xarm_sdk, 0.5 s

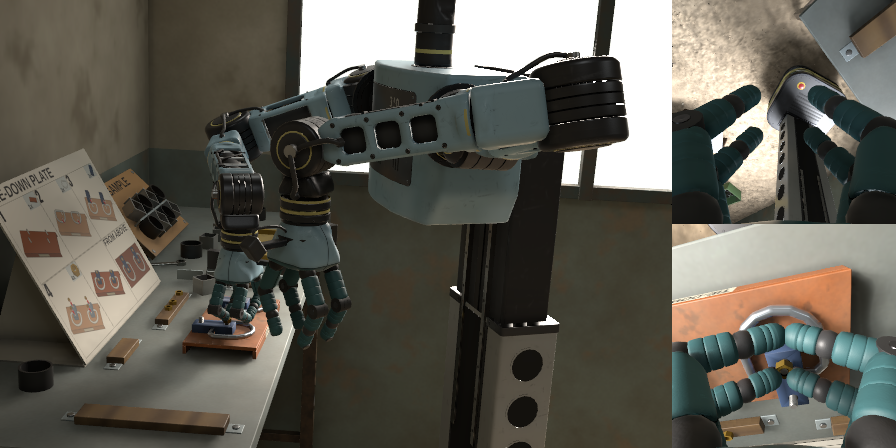R 351 -35 36, 0 0 -100, 54 84 0, 0, tips 19 -6 109, 19 7 109, -19 10 110, -19 -10 110. L 340 337 171, 0 1 -100, 47 -88 -1, 33, tips 19 25 131, 19 -25 131, -19 -25 131, -19 25 131. Base. Camera 591 1291 546, -28 -93 -24, -96 28 4
right.set_servo_cartesian([351.5, -34.6, 35.7, -179.9, 0.1, 147.6])
right.set_gripper_position(0)
right.move_thumb(18.6, -5.8, 108.8)
right.move_index(18.6, 7.4, 108.7)
right.move_middle(-18.6, 9.7, 109.7)
right.move_ring(-18.6, -9.5, 109.8)
left.set_servo_cartesian([340.2, 337.1, 170.5, -179.4, 0.0, 28.1])
left.set_gripper_position(252)
left.move_thumb(18.8, 24.8, 131.1)
left.move_index(18.6, -24.5, 131.4)
left.move_middle(-18.6, -24.9, 130.9)
left.move_ring(-18.6, 24.5, 131.2)
base.move(0.0, 0.0, 0.0)

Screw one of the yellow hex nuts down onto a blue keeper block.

right.set_servo_cartesian([371.1, -26.2, 34.1, -180.0, 0.1, 77.3])
right.move_thumb(18.6, -4.7, 108.2)
right.move_index(18.6, 5.6, 107.5)
right.move_middle(-18.6, 5.7, 107.3)
right.move_ring(-18.6, -5.5, 107.4)
left.set_servo_cartesian([340.4, 336.9, 170.5, -179.4, 0.0, 28.1])
left.set_gripper_position(253)
left.move_thumb(18.8, 24.4, 131.1)
left.move_index(18.6, -24.6, 131.3)
left.move_middle(-18.6, -25.6, 130.8)
left.move_ring(-18.6, 24.7, 130.7)
base.move(0.1, 0.2, 0.0)
